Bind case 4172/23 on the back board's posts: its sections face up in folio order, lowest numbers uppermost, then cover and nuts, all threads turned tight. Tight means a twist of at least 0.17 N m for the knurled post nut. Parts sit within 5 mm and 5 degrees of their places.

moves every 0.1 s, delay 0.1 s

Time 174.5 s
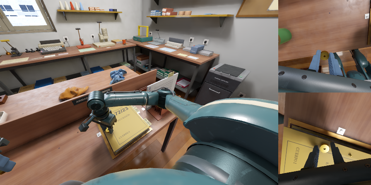C538 R459620318500600500401500517032e532575335 L409583269500600500597500523022e375523202 E465538

R500500500499444500500
R500500501499444500500
R500500500499445500500
R500499500500444500500
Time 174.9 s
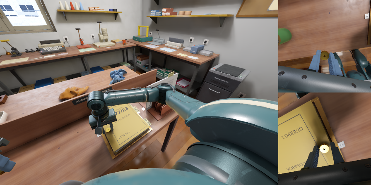C538 R459620318500600500420500440032e532571337 L409583269500600500597500523022e376523202 E465538

R500500500500444500500e499488504
R500500500499444500500
R500500500499444499500
R500500500500444499500
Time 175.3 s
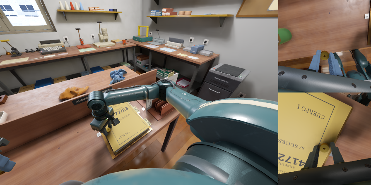C538 R459620318500600500488500401032e532566338 L409583269500600500597500523022e376523202 E465538

R500500500500444500500
R500500500499445500500
R500499500499444500500e500490503
R500500500500444500500
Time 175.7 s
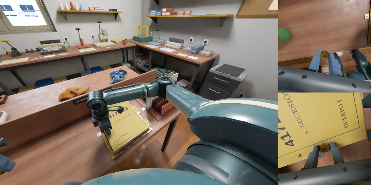C538 R459620318500600500563500422032e531563339 L409583269500600500597500523022e375523202 E465538

R500500500500444500500
R500500500499444500500
R500499500499444500500
R500500500500444500500e499490502
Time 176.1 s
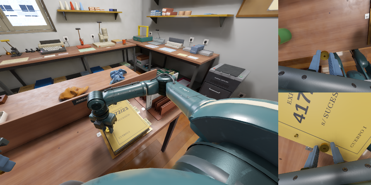C538 R459620318500600500600500492032e531560340 L409583269500600500597500523022e376523202 E465538

R500500500500444500500
R500500500499444500500
R500500500499444500500
R500500500500444500500
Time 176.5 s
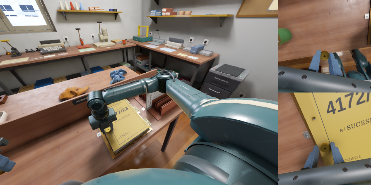C538 R459620318500600500574500567032e531557340 L409583269500600500597500523022e376523202 E465538

R500500500500444500500
R500500500499443500500e499492501
R500500500499457500500
R500500500500478500500
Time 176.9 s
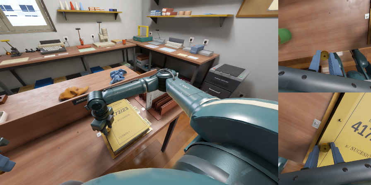C538 R459620318500600500504500600032e530555341 L409583269500600500597500523022e376523202 E465538

R500500500500494500500
hold
hold
R500500500500500500468
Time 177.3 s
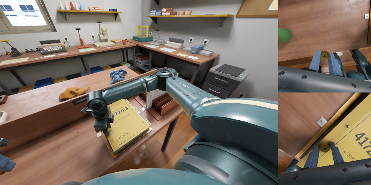C538 R459620318500600500493500600032e530555341 L409584269500600500597500523022e376523202 E465538

hold
hold
hold
hold
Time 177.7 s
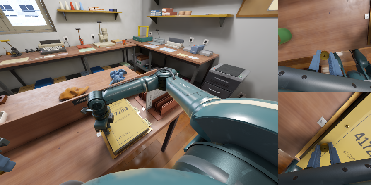C538 R459620318500600500493500600021e530555341 L409584269500600500597500523022e375523202 E465538

hold
R500500500500512500500
R500500500500534500500
R500500500501550500500
R500500499501555500500
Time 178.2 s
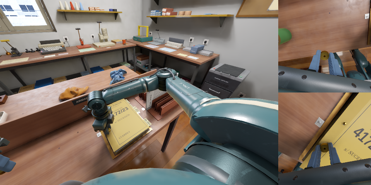C538 R459620318500600500524500597021e531556341 L409583269500600500597500523022e375523202 E465538

R500500499501556500500
R500500499501556500500e501503500
R500500499501555500500
R500500499500555500500
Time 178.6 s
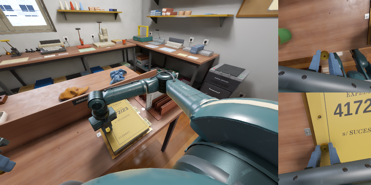C538 R459620318500600500587500549021e531558340 L409583269500600500597500523022e376523202 E465538

R500500499500555500500
R500500499500556500500
R500500499500556500500
R500500499501556500500e501505499
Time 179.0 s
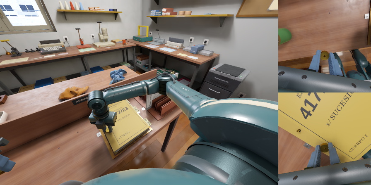C538 R459620318500600500596500472021e532562340 L409583269500600500597500523022e376523202 E465538

R500500499501556500500
R500500499501556500500
R500500499500555500500
R500500499500556500500
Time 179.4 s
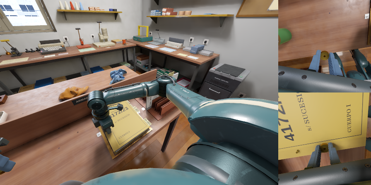C538 R459620318500600500545500411021e532565339 L409583269500600500597500523022e376523202 E465538

R500500499501555500500e500506498
R500500499501556500500
R499500499501555500500
R500500499501556500500
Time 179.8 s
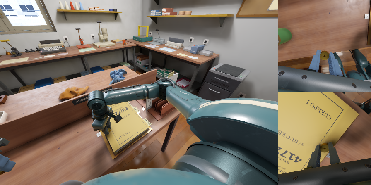C538 R459620318500600500467500406021e532568338 L409583269500600500597500523022e376523202 E465538

R500500499501555500500
R500500499501556500500e499508497
R500500499501556500500
R500500500501557500500
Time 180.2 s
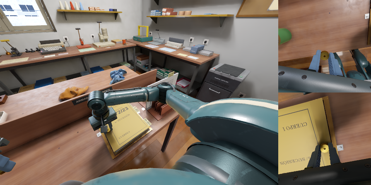C538 R459620318500600500409500458021e532572336 L409583269500600500597500523022e376523202 E465538

R500500500501549500500
R500500500500534500500
R500500499500523500500
R500500499500520500500
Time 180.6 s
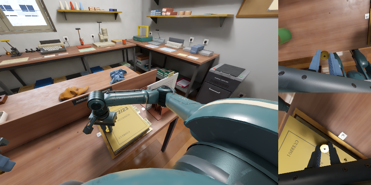C538 R459620318500600500401500517021e532576335 L409583269500600500597500523022e376523202 E465538

R500500499500519500500
R500500499500519500500e499501499
R500500500500519500500
R500500500500519500500
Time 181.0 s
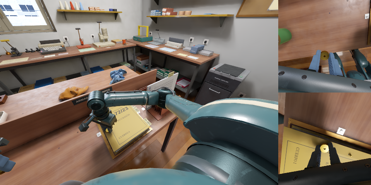C538 R459620318500600500410500543021e532577334 L409583269500600500597500523022e376523202 E465538

R500500499500519500500
R500500499500519500500
R500500499500519500500
R500500500500498500500
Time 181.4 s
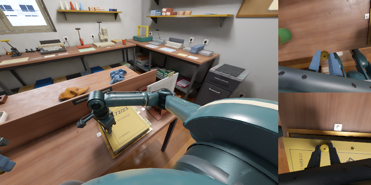C538 R459620318500600500424500565021e532579333 L409583269500600500597500523022e376523202 E465538

hold
hold
hold
hold
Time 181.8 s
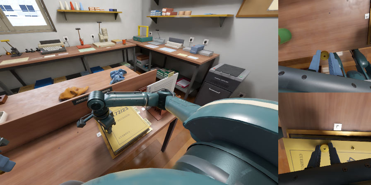C538 R459620318500600500421500562021e532578333 L409583269500600500597500523022e376523202 E465538

R500500500500513500500
R500500500500526500500
R500500500500522500500
hold
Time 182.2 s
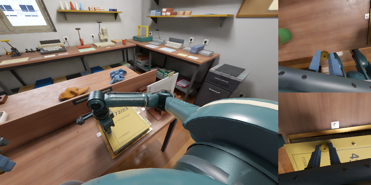C538 R459620318500600500437500578021e532580332 L409583269500600500597500523022e376523202 E465538

hold
hold
R500500500500501500519 L502502505501497500500
R500498500 L505506512501494501500
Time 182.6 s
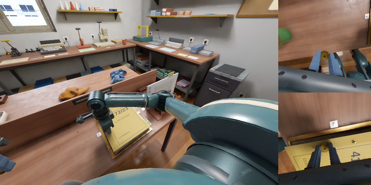C538 R459620318500600500439500579026e532580332 L409584269500600500597500524022e376523203 E465538

R501490500 L510511524502489501500
R503481501 L513514533503485501500
R514478503 L516516538503482501500
R527479506e524483512 L518517539503481501500
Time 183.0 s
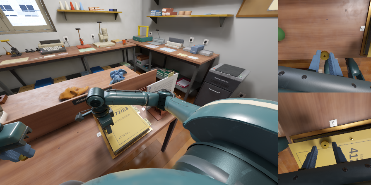C538 R461613318500600500439500579040e533578334 L414589282498600503590501543022e378523217 E465538

R541483509e541478514 L519516539503481501500
R551485511e552480510 L520514538503480500500
R555487511 L521513537502480499500
R555487511 L522512536501480498500
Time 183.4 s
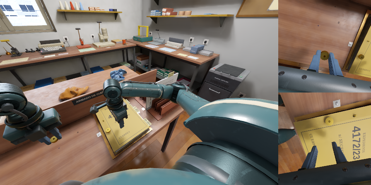C538 R481607323499600500439499579040e553570338 L422596298497600504574499567022e384524235 E465538

R553487511 L522511535501481498500e521505537
R551487511 L522511535501481498500e523504535
R544489509 L523511535501480498500
R537491507 L524512536500480497500
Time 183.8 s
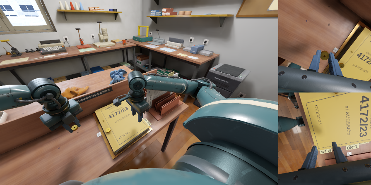C538 R502602327499600500439499579040e575563334 L432600313499600504552497585022e393527250 E465538

R525494505 L525514536500480498500
R514497503 L526517534500481499500
R506499502 L529520532499481499500
R502499501 L530522529498483499500
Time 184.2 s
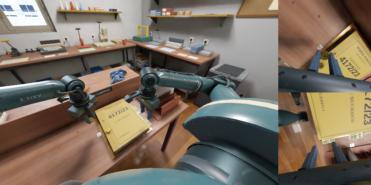C538 R509600329499600500439500579040e584560331 L443607327500600502526498597022e407533263 E465538

L524518522499487500500
R500500500 L516512513499492500500
L507505506500496500500
hold
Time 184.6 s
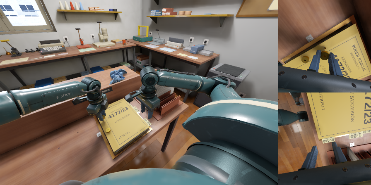C538 R509600329500600500439500579040e583560331 L451613333500600500512500599022e417538270 E465538

hold
hold
L498502500
L497505500
L495508500
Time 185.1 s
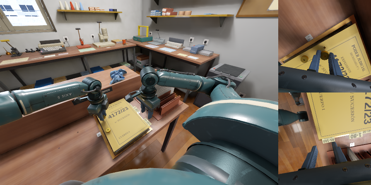C538 R509600329500600500439500579040e583560331 L450614334500600500512500599022e416539270 E465538

L494510500
L495509500
L498506500
hold
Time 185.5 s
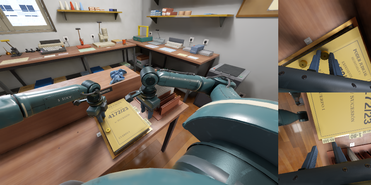C538 R509600329500600500439500579040e584560331 L448617334500600500512500599022e416541269 E465538

L500501500
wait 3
L500500500
hold
L500502500
L500503500
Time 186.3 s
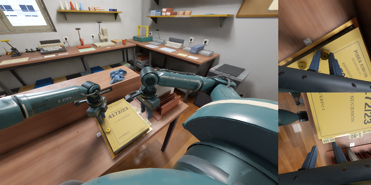C538 R509600329500600500439500579040e584560331 L448618334500600500512500599022e416541269 E465538

L500503500
L500503500
L500503500
L500503500
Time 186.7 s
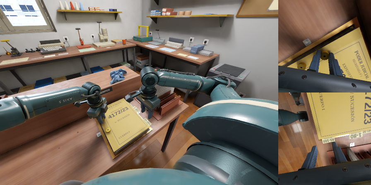C538 R509600329500600500439500579040e583560331 L448619334500600500512500599022e416542270 E465538

L500503500
L500503500
hold
hold
L500503500500522500500
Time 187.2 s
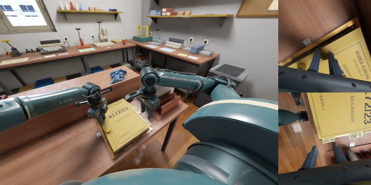C538 R509600329500600500439500579040e583560331 L448620334500600500512500599022e416542270 E465538

L500503500500544500500
L500503500499555500500
L500503500499556501500
L500503500500557501500
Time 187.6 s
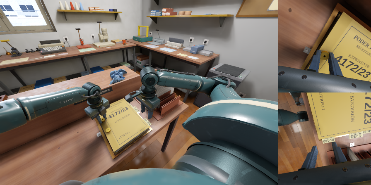C538 R509600329500600500439500579040e583560331 L448620334500600500573500568021e416544270 E465538

L500503500500556500500
L500503500499557500500
L500503500499556501500
L500503500499556501500
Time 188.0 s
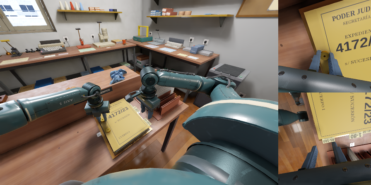C538 R509600329500600500439500579040e583560331 L448620334501600500600499495021e415545269 E465538

L499503500499557501500
L499503500500556501500
L499503500500556501500
L499503500499556501500
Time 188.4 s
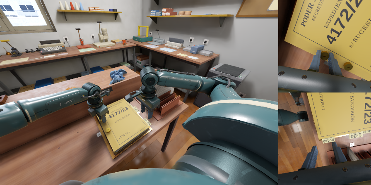C538 R509600329500600500439500579040e583560331 L448620334501600500566499425021e415546269 E465538

L499503500500556501500
L499503500500556501500
L499503500500556501500
L499503500500557501500
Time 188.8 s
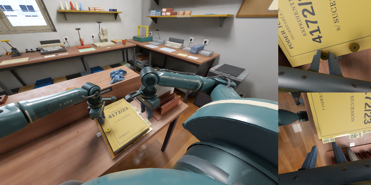C538 R509600329500600500439500579040e583560331 L448620334501600500492500400021e415547269 E465538

L499503500500556501500
L499503501500557501500
L499503501500556501500
L499503501500556501500
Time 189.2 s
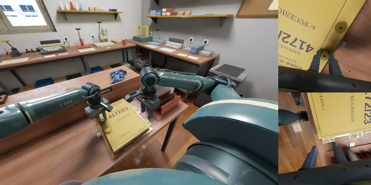C538 R509600329500600500439500579040e583560331 L448620334501600500423501437021e414548269 E465538

L499503501500556502500
L499503501500556502500
L499503501500552501511
L500503501500534501500
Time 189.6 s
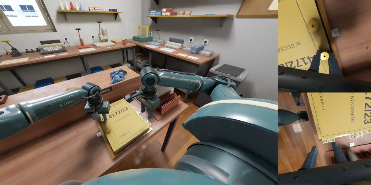C538 R509600329500600500439500579040e583560331 L448620334501600500400501509024e414549269 E465538

L500503501500514501500
L500500500
L500500499500496500500
L500500500500477500500
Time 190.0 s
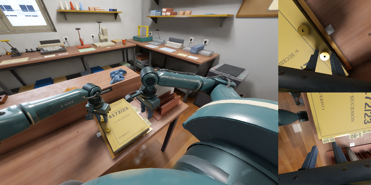C538 R509600329500600500439500579040e583560331 L448621334500600500402500520032e415549269 E465538

L500500500500457500500e502495502
L500500500501447500500
L500499500501445500500
L499499500501443500500
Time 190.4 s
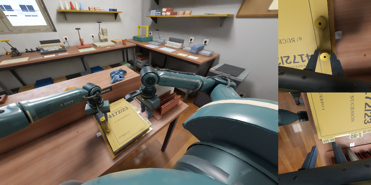C538 R509599329500600500439500579040e583559331 L448620334500600500412500453032e415547269 E465538

L500500500500444499500
L500500500501444499500
L500500500501444500500
L500500500500444500500
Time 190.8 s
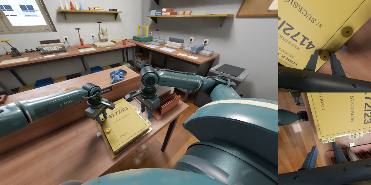C538 R509599329500600500439500579040e583559331 L448620334500600500473500404032e415546269 E465538

L500501500500444499500
L500501500501444499500
L500500500501444500500
L500499500500444500500
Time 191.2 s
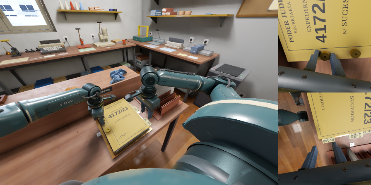C538 R509599329500600500439500579040e583560331 L448620334500600500551500414032e415546269 E465538

L500500500500444500500
L500500500501444500500
L500500500501444500500
L499500500501444499500e501496502
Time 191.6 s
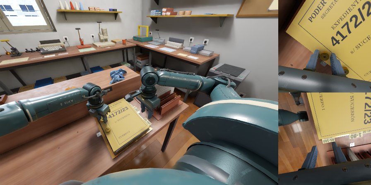C538 R509599329500600500439500579040e583560331 L448620334500600500597500477032e415546269 E465538

L500500500501444499500
L500500500500445500500
L500500500500444500500
L500500501501444500500
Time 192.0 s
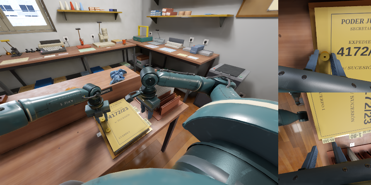C538 R509600329500600500439500579040e584560331 L448621334500600500583500555032e416545270 E465538

L500500500501444499500
L500500499500445499500
L500500500500444500500
Re500501500 L500500500500444500500e503494502
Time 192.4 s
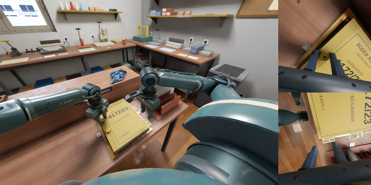C538 R509600329500600500439500579040e584560331 L448621334500600500518500598032e416544270 E465538

L500500500501443500500
L500500500501444500500
L500500500500448499500
L500500500500467499500
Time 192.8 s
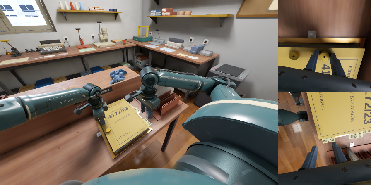C538 R509600329500600500439500579040e583560331 L448621334500600500442500582032e417541270 E465538

L500500500500487500500
hold
hold
L500500500500501500468
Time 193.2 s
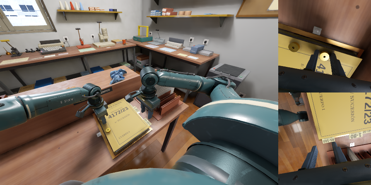C538 R509600329500600500439500579040e583560331 L448621334500600500433500575032e417541270 E465538

hold
L500500500500500500500
hold
L499500500500504500500
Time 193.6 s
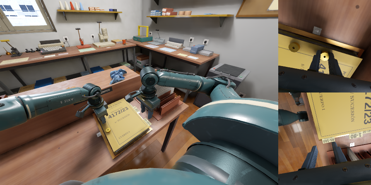C538 R509600329500600500439500579040e583560331 L448621334500600500434500575021e417541270 E465538

L499500500500522500500
L499500500500543500500
L499500500500553500500
L500500500500555501500
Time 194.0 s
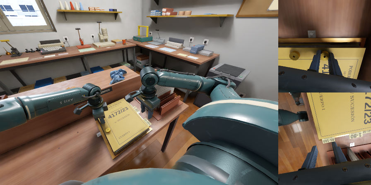C538 R509600329500600500439500579040e583560331 L448621333501600500479500598021e416542270 E465538

L500500500499556501500
L500500500499556501500
L499500500499556501500
L499500500499556501500
